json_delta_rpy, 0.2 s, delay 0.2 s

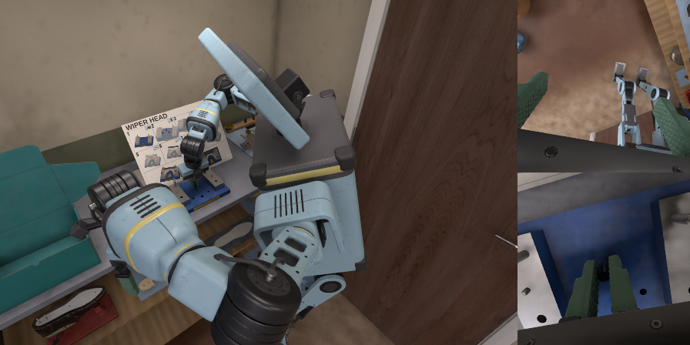R 415 -222 914, 11 -14 -98, -76 -65 1, 13. L 384 340 1185, 0 0 -100, 0 -100 0, 110. Base. Camera 133 712 1770, 1 -77 -64, -100 -4 3

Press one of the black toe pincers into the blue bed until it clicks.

{"right": {"position": {"x": -0.2, "y": 0.1, "z": -5.7}, "grip": 0.00}}
